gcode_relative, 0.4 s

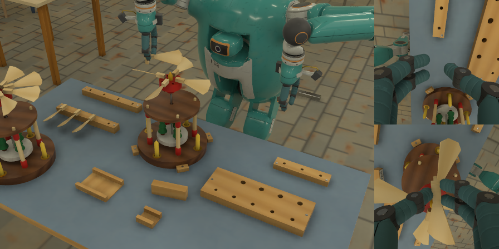R 478 -100 1115, -8 -4 -100, -89 -44 9, 7, tips 0 -13 144, 12 11 146, -12 12 146. L 369 315 1019, -9 -1 -100, 99 10 -9, 18, tips 0 18 145, 12 -17 146, -12 -16 146. Base. Camera 1414 628 1709, -68 -43 -59, -53 85 0

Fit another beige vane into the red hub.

T1 G91 G1 X-41.5 Y67.4 Z-13.1 A0.5 B0.1 C21.1 S0.0
T2 G91 G1 X0.0 Y0.0 Z0.0 A0.0 B0.0 C0.0 S17.5
